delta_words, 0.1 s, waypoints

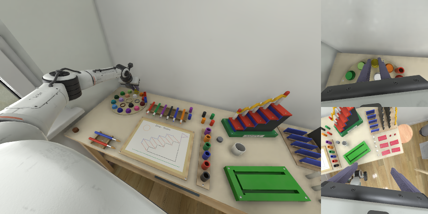R 492 169 -56, 12 98 13, 72 0 -69, 128. L -197 480 722, 8 83 55, 99 0 -15, 26. Base. Head 29 43. Camera 1276, 0 68 73, 100 0 0

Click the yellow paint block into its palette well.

R right 0 ccw 1 L down 7 tipaway 0 close 26 B500500500 E499500
